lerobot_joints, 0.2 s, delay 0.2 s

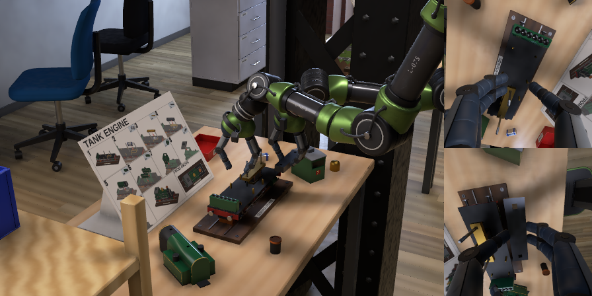R joints -26 5 94 -21 -63 -147, 522 -41 988, 0 0 -100, -100 6 0, 22, tips 0 -20 144, 12 19 146, -12 19 147. L joints -18 16 82 -24 -64 -143, 611 92 1005, 0 1 -100, 96 26 0, 34, tips 0 27 146, 12 -25 147, -12 -25 147. Torso joints 830. Base. Camera -81 1423 1756, 44 -79 -42, -88 -48 -2
{"right_j1.pos": -26.4, "right_j2.pos": 4.6, "right_j3.pos": 93.5, "right_j4.pos": -20.9, "right_j5.pos": -63.4, "right_j6.pos": -146.6, "right_grip.pos": 17, "right_thumb_x.pos": 0.0, "right_thumb_y.pos": -20.0, "right_thumb_z.pos": 144.4, "right_index_x.pos": 11.5, "right_index_y.pos": 19.0, "right_index_z.pos": 146.2, "right_middle_x.pos": -11.5, "right_middle_y.pos": 19.1, "right_middle_z.pos": 146.5, "left_j1.pos": -18.0, "left_j2.pos": 16.0, "left_j3.pos": 81.6, "left_j4.pos": -23.5, "left_j5.pos": -64.4, "left_j6.pos": -143.0, "left_grip.pos": 27, "left_thumb_x.pos": 0.0, "left_thumb_y.pos": 26.5, "left_thumb_z.pos": 145.6, "left_index_x.pos": 11.5, "left_index_y.pos": -24.6, "left_index_z.pos": 146.7, "left_middle_x.pos": -11.5, "left_middle_y.pos": -24.9, "left_middle_z.pos": 147.0, "t1.pos": 829.7, "forward.pos": 0.0, "left.pos": 0.0, "turn_left.pos": 0.0}

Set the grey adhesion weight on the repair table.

{"right_j1.pos": -27.6, "right_j2.pos": -5.6, "right_j3.pos": 91.6, "right_j4.pos": -26.0, "right_j5.pos": -53.7, "right_j6.pos": -137.1, "right_grip.pos": 6, "right_thumb_x.pos": 0.0, "right_thumb_y.pos": 1.2, "right_thumb_z.pos": 135.1, "right_index_x.pos": 11.5, "right_index_y.pos": 1.2, "right_index_z.pos": 139.3, "right_middle_x.pos": -11.5, "right_middle_y.pos": 1.2, "right_middle_z.pos": 139.6, "left_j1.pos": -25.5, "left_j2.pos": 20.0, "left_j3.pos": 76.0, "left_j4.pos": -19.3, "left_j5.pos": -60.4, "left_j6.pos": -149.3, "left_grip.pos": 27, "left_thumb_x.pos": 0.0, "left_thumb_y.pos": 26.4, "left_thumb_z.pos": 145.9, "left_index_x.pos": 11.5, "left_index_y.pos": -24.9, "left_index_z.pos": 146.8, "left_middle_x.pos": -11.5, "left_middle_y.pos": -24.8, "left_middle_z.pos": 147.0, "t1.pos": 829.9, "forward.pos": 0.0, "left.pos": 0.0, "turn_left.pos": 0.0}
